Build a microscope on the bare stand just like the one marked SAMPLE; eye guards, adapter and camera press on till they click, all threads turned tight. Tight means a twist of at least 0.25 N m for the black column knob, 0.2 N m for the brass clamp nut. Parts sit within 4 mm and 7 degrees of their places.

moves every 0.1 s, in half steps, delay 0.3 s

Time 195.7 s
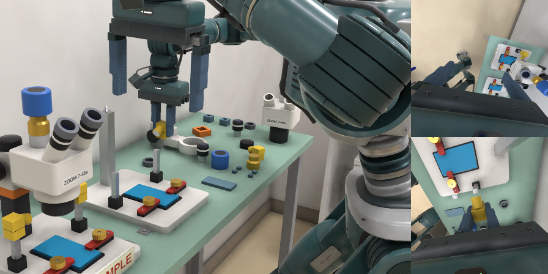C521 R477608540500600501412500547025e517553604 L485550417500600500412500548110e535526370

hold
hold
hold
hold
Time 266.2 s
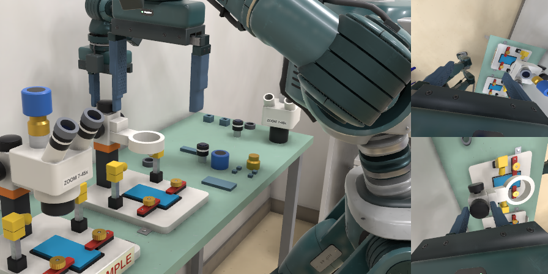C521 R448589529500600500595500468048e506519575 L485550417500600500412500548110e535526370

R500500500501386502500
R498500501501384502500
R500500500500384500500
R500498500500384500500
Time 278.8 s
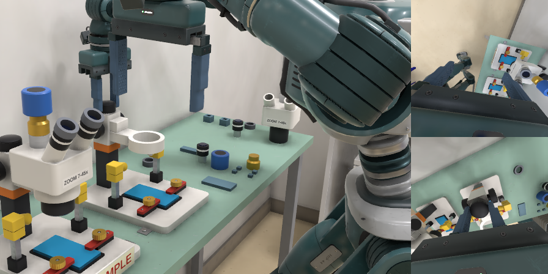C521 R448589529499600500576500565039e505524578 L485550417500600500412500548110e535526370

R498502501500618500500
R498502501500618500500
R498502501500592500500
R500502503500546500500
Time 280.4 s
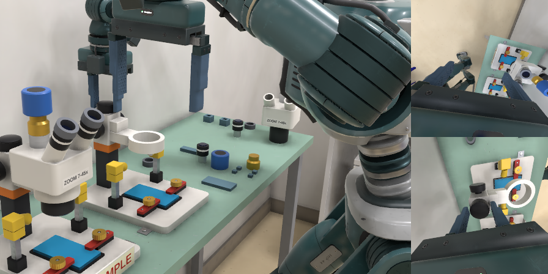C521 R448589529499600500598501479049e506521576 L485550417500600500412500548110e535526370

R500500500500384500500
R500500500500384500500e498506501
R500500500500384500500
R499500498500386500500
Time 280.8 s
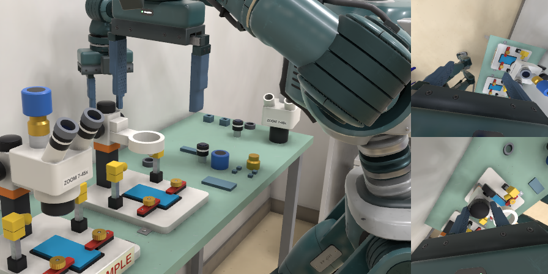C521 R448589529499600500581500558049e505524578 L485550417500600500412500548110e535526370

R500500500500384500500
R500500500500386500500
R500500500501384502500
R500500500500386500500
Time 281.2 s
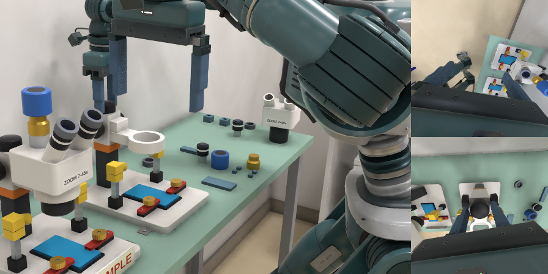C521 R448589529500600500511500599049e505526578 L485550417500600500412500548110e535526370

R498500501500384500500
R498500501500384500500
R500500500500386500500
R502500499500382500500e497504500
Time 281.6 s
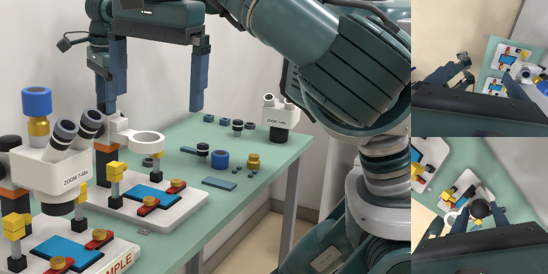C521 R448589529500600500432500573049e504529579 L485550417500600500412500548110e535526370

R500500500500384500500
R500500500500384500500
R500500500500384500500
R500500500500384500500
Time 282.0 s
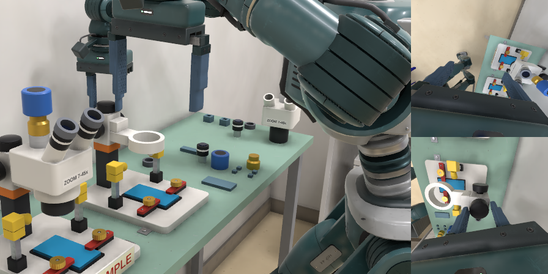C521 R448589529499600500400499498049e504531579 L485550417500600500412499548110e535526370

R500500500500386500500
R500500500500384500500
R500500500500384500500
R500500500500386500500e499502498
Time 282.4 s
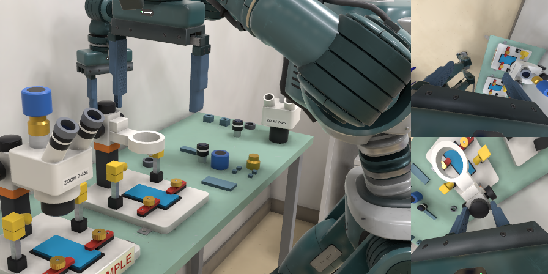C521 R448589529500600500435500424049e504533580 L485550417500600500412500548110e535526370

R500500500500394500500
R500500500501430502500
hold
R500500500500496500500
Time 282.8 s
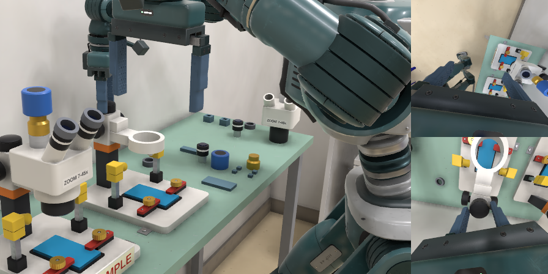C521 R448589529500600500511500401049e504534580 L485550417500600500412500548110e535526370

hold
hold
R500500500500500500460
R500500500500500500460
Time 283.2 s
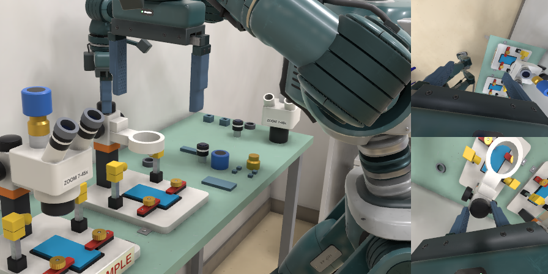C521 R448589529499600500523500403049e504534580 L485550417500600500412500548110e535526370

R500500500500500500460
R500500500502500499460
R500500500502508499500
R500500500500548500500
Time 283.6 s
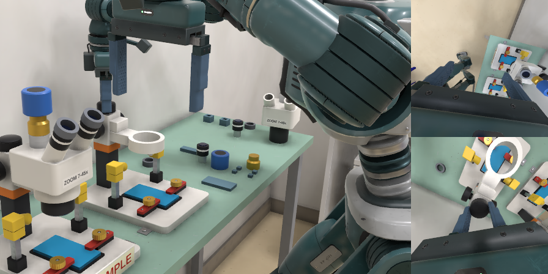C521 R448589529499600500523500403039e504534580 L485550417500600500412500548110e535526370

R500500500500592500500
R500500500500612500500
R500500500500616500500
R500500500500618500500e502488499
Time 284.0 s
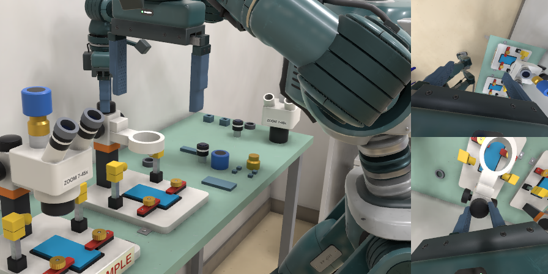C521 R448589529500600500490500400039e504534580 L485550417500600500412500548110e535526370

R500500500500616500500
R500500500500618500500
R500500500500616500500
R499500498500618500500
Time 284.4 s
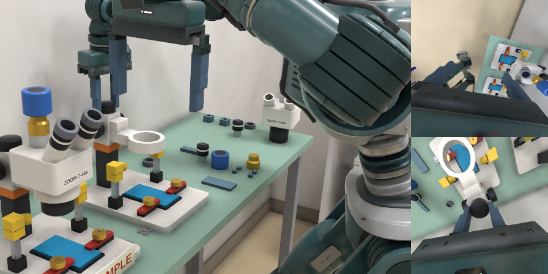C521 R448589529499600500418500442039e504532580 L485550417500600500412499548110e535526370

R499500498500618500500
R499500498500616500500
R499500498500618500500e502486496
R499500498500618500500
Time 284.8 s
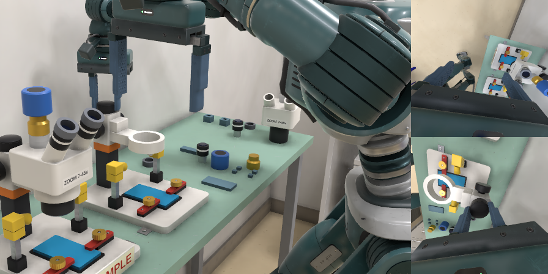C521 R448589529500600501403499523039e504531579 L485550417500600500412500548110e535526370

R497500500500618500500
R497500500500616500500
R497500500500618500500
R497500500500618500500
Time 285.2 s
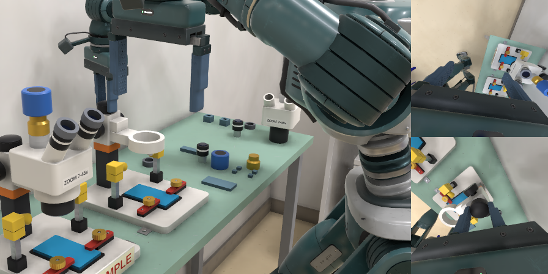C521 R448589529500600501454499589039e505528579 L485550417500600500412500548110e535526370

R497500500500618500500e503484495
R497502500500616500500
R498502501500616500500
R498502501501618502500
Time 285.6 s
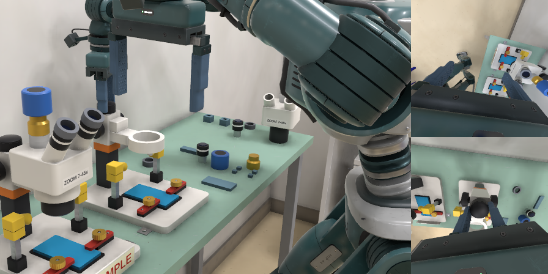C521 R448589529500600500537500593039e505526578 L485550417500600500412500548110e535526370

R498502501501618502500
R498502501500618500500
R498502501500610500500
R498502501500570500500
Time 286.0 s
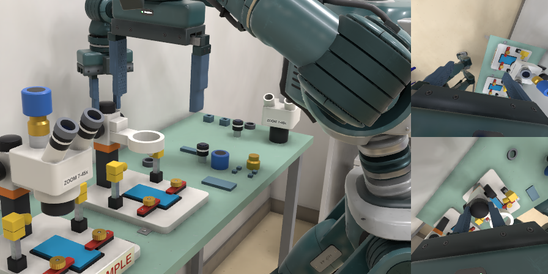C521 R448589529500600500594500534039e505523577 L485550417500600500412500548110e535526370

R498502501500528500500
hold
hold
R500502503500504500512
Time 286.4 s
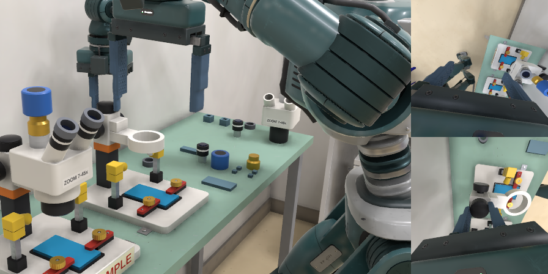C521 R448589529500600500599500483039e506522576 L485550417500600500412499548110e535526370

hold
hold
hold
hold
hold
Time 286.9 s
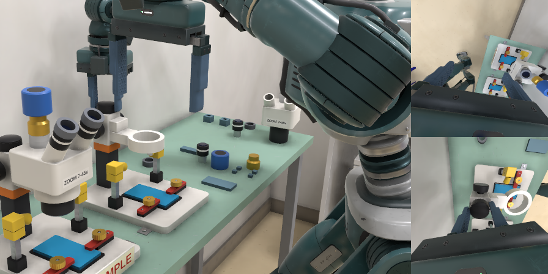C521 R448590530500600500598500482051e506522576 L485550417500600500412500548110e535526370

R500474500
R505452503500500500505
R530456528501502502500
R558480554500502500509e542466569
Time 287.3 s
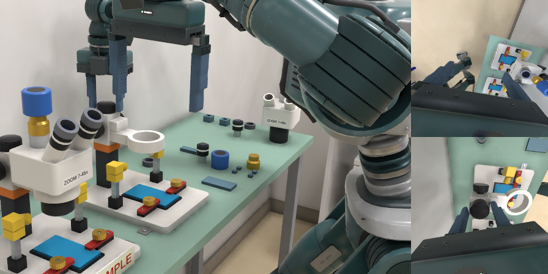C521 R448588530500600500598500482051e506521576 L485550417500600500412500548110e535526370

R573496572500504500500
R578506576500504500505
R581508576502504499500
R581508576500504497505
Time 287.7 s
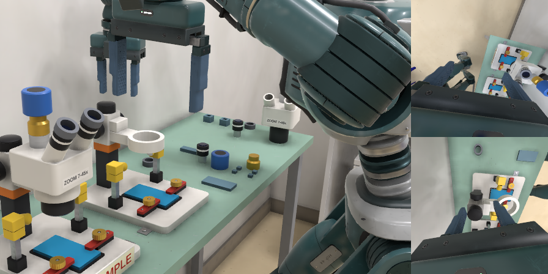C521 R458582539499600500598501480061e514514589 L485550417500600500412500548110e535526370

R580508574499504498500
R581510576499504498505
R580510577502504499500
R580510577502504499505
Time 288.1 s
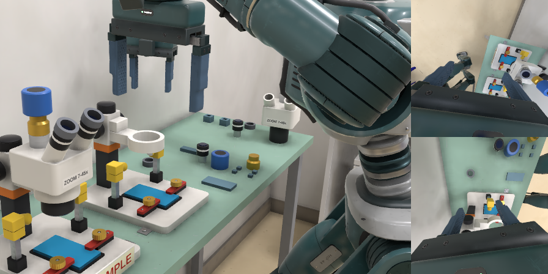C521 R474584555499600500597501477071e528514607 L485550417500600500412500548110e535526370

R581508576502504499500
R581508576500504497506
R578510576500504497500
R580510577500504500505
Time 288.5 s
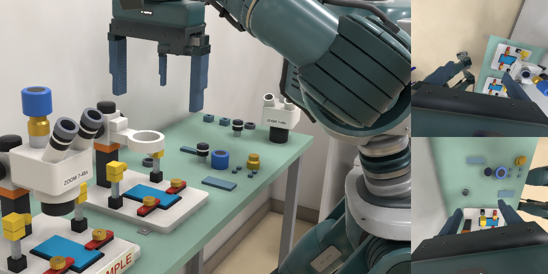C521 R492585572499600500596501474081e548519622 L485550417500600500412500548110e535526370

R580508577500504500500
R578508579502504499505
R578508579502504499500
R580508577502504499505
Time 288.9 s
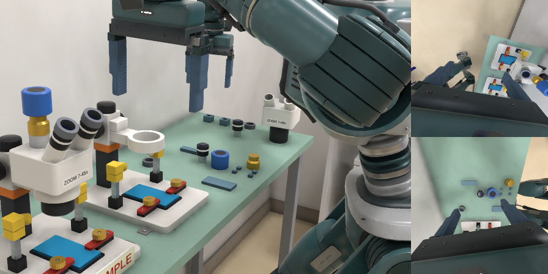C521 R508587588499600500596501471092e571534631 L485550417500600500412500548110e535526370

R581508579502504499500e598584475
R578510579502504499504e598562468
R582512580502504496500e598538463
R584514576502504496503e594518458
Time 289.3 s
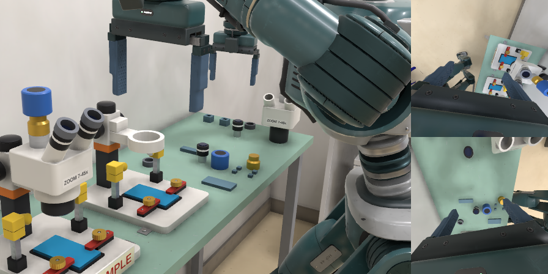C521 R525589604499600500595501468102e594554630 L485550417500600500412499548110e535526370

R585522568502504499500e595502450
R587534561502506499500e596484444
R588544550502506499500e592464439
R584550541e584456438
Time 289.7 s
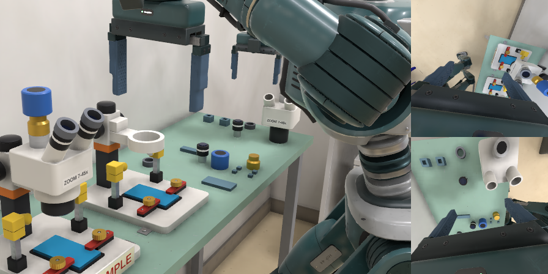C521 R542593620500600500594500465109e615560620 L485550417500600500412500548110e535526370

R564548529500502500500e557470452
R538542516500502500500
R519530508
R508514504
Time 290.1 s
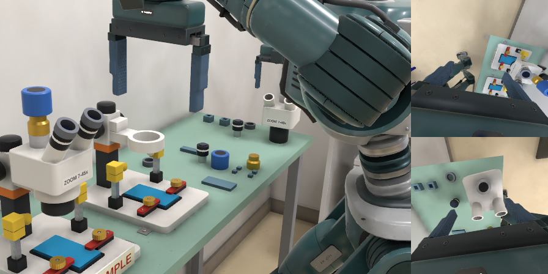C521 R559602629500600500593500463109e632553609 L485550417500600500412499548110e535526370

hold
hold
R500500500
hold
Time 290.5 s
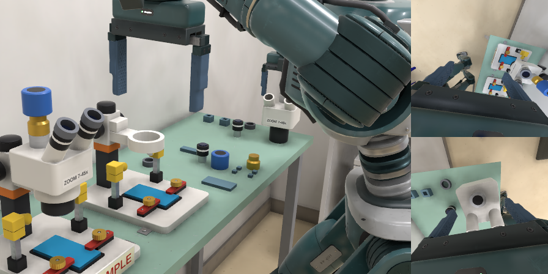C521 R562607630500600500593500462109e634552607 L485550417500600500412500548110e535526370

hold
R500514500
R500530500
R500538500
R500540500e502508499
R500538500
R500534500
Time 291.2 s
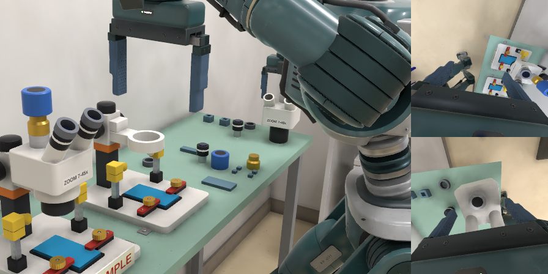C521 R562611630501600500593500462109e634552607 L485550417500600500412500548110e535526370

R500520500
hold
hold
R500500500500500500460
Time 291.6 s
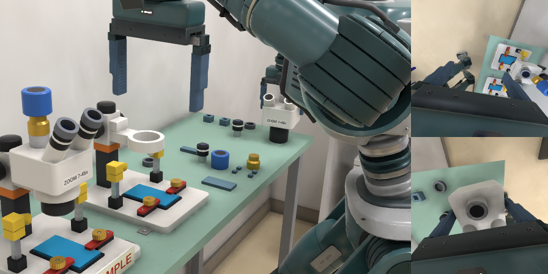C521 R562618630501600500593499462109e633553607 L485550417500600500412500548110e535526370

R500500500500500500460
R500500500500500500460
R500500500500500500460
R500500500500500500490
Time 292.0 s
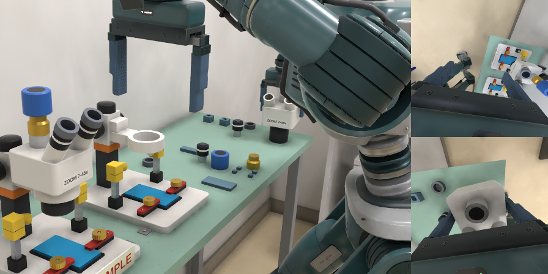C521 R562619630501600500593500462101e633553607 L485550417500600500412500548110e535526370

R500500500500500500490
R500500500500500500490
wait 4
R495474497500498500500
R487448487500494500500e495500504
R460436463501484502500
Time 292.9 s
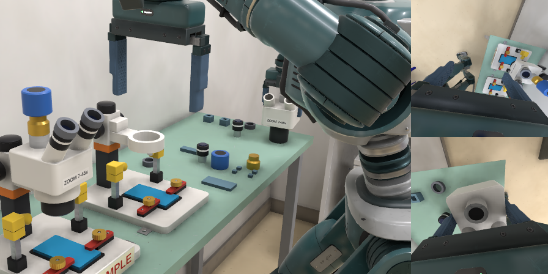C521 R562619630501600500593499462096e633553607 L485550417500600500412500548110e535526370

R437438440501476502500
R424446427500470500500
R425450425500468500500e427496559
R423452423500468500500e416498562
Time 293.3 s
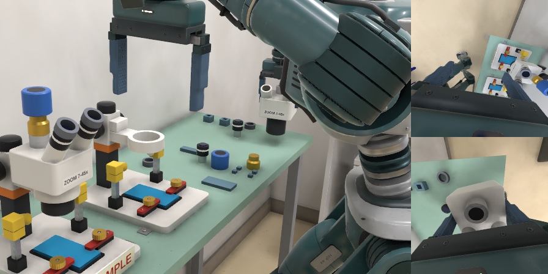C521 R555608623500600501596500472096e629552611 L485550417500600500412500548110e535526370

R423452426500468500500
R423452426500468500500
R424454427498470501500
R423454426498470501500
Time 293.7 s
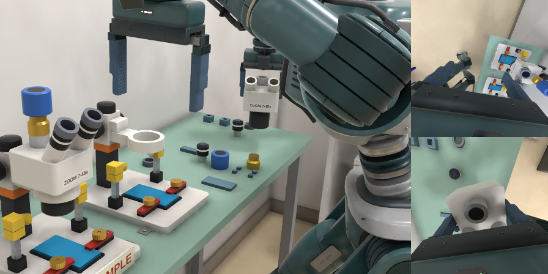C521 R539599607501600501600499495096e611550624 L485550417500600500412500548110e535526370

R423452426498470501500
R424452427501470502500
R423452429501468502500
R421452427498468501500e371460485
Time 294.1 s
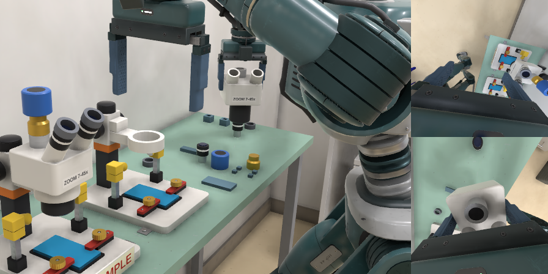C521 R522590591501600501598499518096e584544632 L485550417500600500412500548110e535526370

R423452426498468501500e380456475
R425454425498470501500e387456465
R425456422498470501500e390464455
R425462419500470500500e398466449
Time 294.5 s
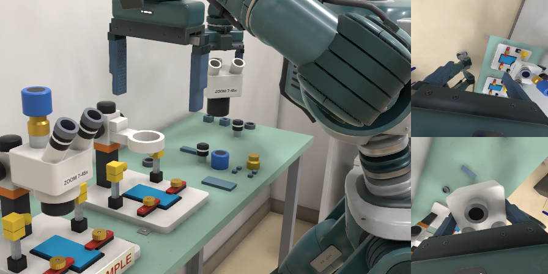C521 R506581575500600501592499540096e557536629 L485550417500600500412500548110e535526370

R430468415500468500500e403468439
R435474409500468503500
R438480403500468503500
R441488401498468501500
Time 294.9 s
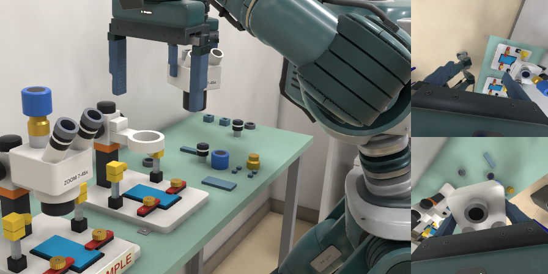C521 R491574558500600501580499560096e534529618 L485550417500600500412500548110e535526370

R443492400500468500500
R446494400500470500500
R448496403498472501500
R457502424498476501500
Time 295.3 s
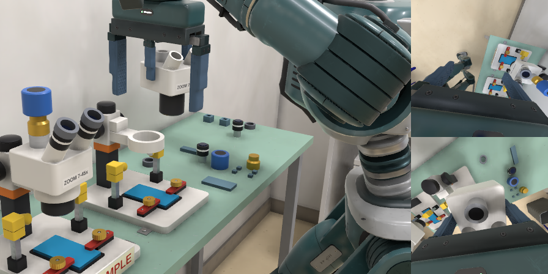C521 R478572536500600501564499577096e517526600 L485550417500600500412500548110e535526370

R470506450498484501500
R484504474498492501500
R493500491500496500500
R496496498
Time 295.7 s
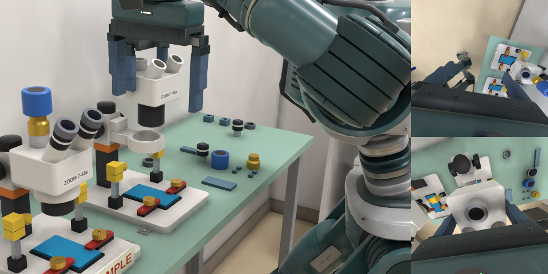C521 R469574519499600501550500587096e507527584 L485550417500600500412500548110e535526370

hold
hold
hold
hold
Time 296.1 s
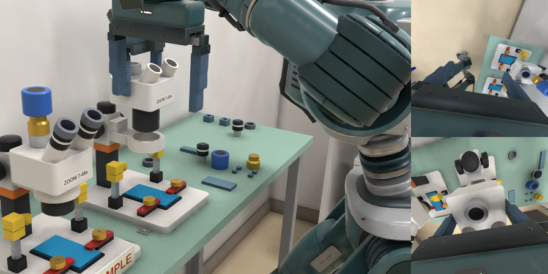C521 R468574518499600501548500588096e506527582 L485550417500600500412500548110e535526370

R503508500
R503522500
R503526500
R502518499
R502506499
hold
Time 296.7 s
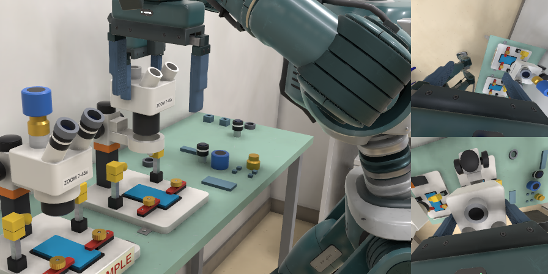C521 R468578518499600501548500588096e506529583 L485550417500600500412500548110e535526370

hold
R500514500
R500534500
R501546502
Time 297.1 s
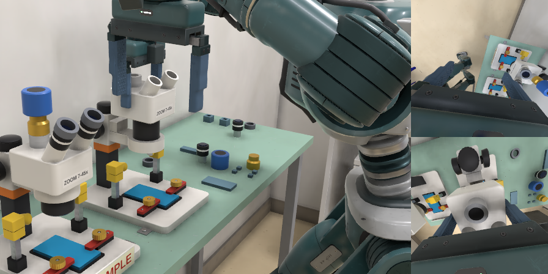C521 R468581518499600501548500588096e506530583 L485550417500600500412500548110e535526370

R500542500
R502534499
R502518499
R502504499
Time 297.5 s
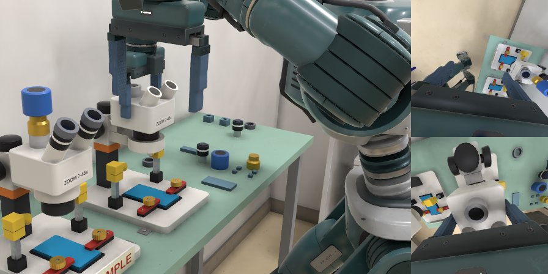C521 R468589518499600501548500588096e505535584 L485550417500600500412500548110e535526370

hold
hold
R500504500500500500510
hold
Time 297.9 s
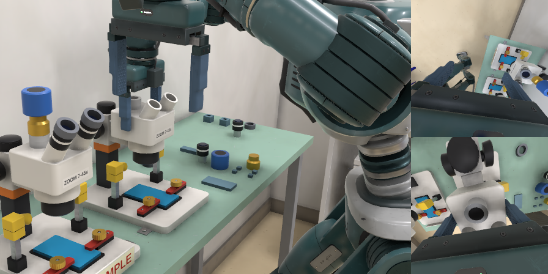C521 R468593518500600500548500588096e505536584 L485550417500600500412500548110e535526370

hold
hold
hold
hold
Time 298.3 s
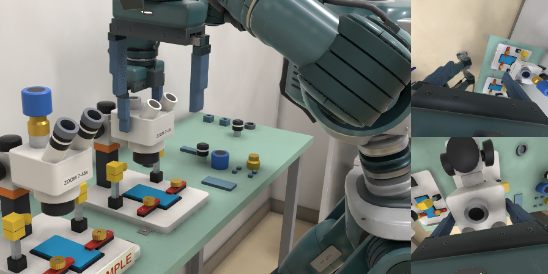C521 R468593518500600500548500588106e505537584 L485550417500600500412500548110e535526370

R500474500
R501448502500500500497
R507432509e512462511
R516428523500502500490e517460522
R530432548500506500500e529464543
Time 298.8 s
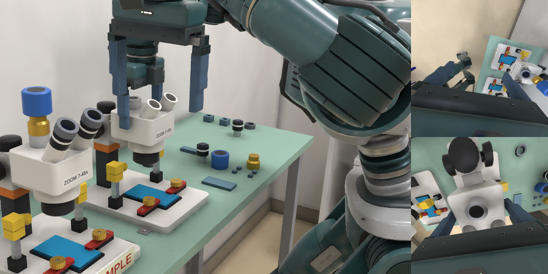C521 R468588518500600500548500588103e505534584 L485550417500600500412500548110e535526370

R542444569500508500490
R548480582500508500500
R548518582502508499493
R545552579500510497500
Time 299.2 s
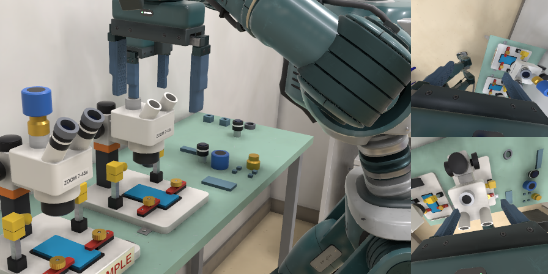C521 R474574527499600500551500586084e511527593 L485550417500600500412500548110e535526370

R541570574500510497493
R542576572500508500500
R540574570500508500493
R540574570500508500500
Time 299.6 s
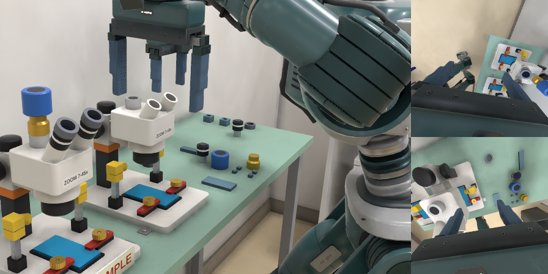C521 R483583544500600500557500582070e522532609 L485550417500600500412500548110e535526370

R540574570500508500493
R540574570502508499500
R539574571502508499493e571524538
R539574571500508500500
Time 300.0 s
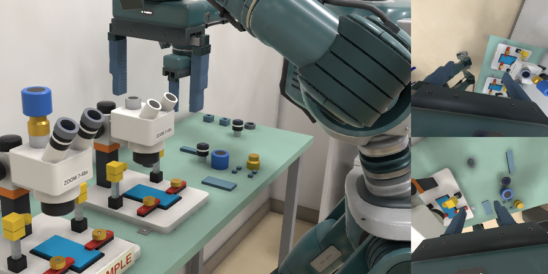C521 R492599559499600500561501579056e536541621 L485550417500600500412500548110e535526370

R537570565500508500500
R529562549
R517548530500502500500
R507530515500502500500
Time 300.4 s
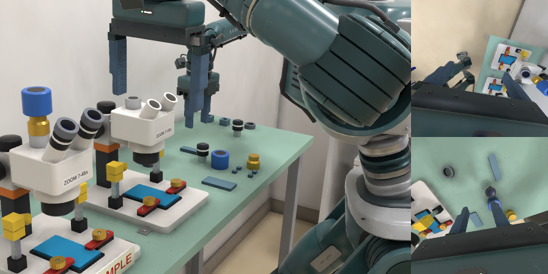C521 R500614574500600500566500575049e551546628 L485550417500600500412499548110e535526370

R503516508500502500497
hold
hold
hold
